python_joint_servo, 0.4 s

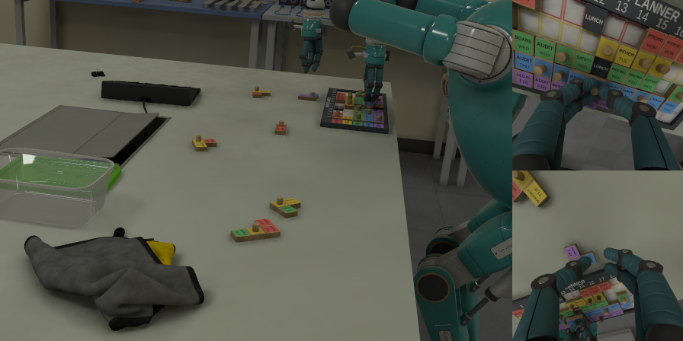R joints 113 62 -72 76 94 -93 134, 619 -238 88, -1 0 -100, -8 -100 1, 16, tips 0 -17 145, 12 16 147, -12 16 147. L joints 129 15 -83 84 -83 84 37, 401 -160 52, 0 2 -100, 51 -86 -2, 2, tips 0 9 145, 12 -9 147, -12 -10 147. Torso joints 333. Base. Camera -70 1749 539, 36 -86 -36, -91 -41 7
right.servo_j([1.977, 1.090, -1.259, 1.329, 1.644, -1.624, 2.343])
right.gripper.move(0.016)
right.move_thumb(0.000, -0.017, 0.145)
right.move_index(0.012, 0.016, 0.147)
right.move_middle(-0.012, 0.016, 0.147)
left.servo_j([2.251, 0.261, -1.441, 1.466, -1.442, 1.472, 0.642])
left.gripper.move(0.002)
left.move_thumb(0.000, 0.009, 0.145)
left.move_index(0.012, -0.009, 0.147)
left.move_middle(-0.012, -0.010, 0.147)
torso.move(0.333)
base.move(0.000, 0.000, 0.000)

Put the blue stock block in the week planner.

right.gripper.move(0.017)
right.move_thumb(0.000, -0.018, 0.145)
right.move_index(0.012, 0.017, 0.147)
left.servo_j([2.246, 0.237, -1.444, 1.417, -1.417, 1.496, 0.619])
left.gripper.move(0.000)
left.move_thumb(0.000, 0.007, 0.144)
left.move_index(0.012, -0.007, 0.146)
left.move_middle(-0.012, -0.008, 0.146)
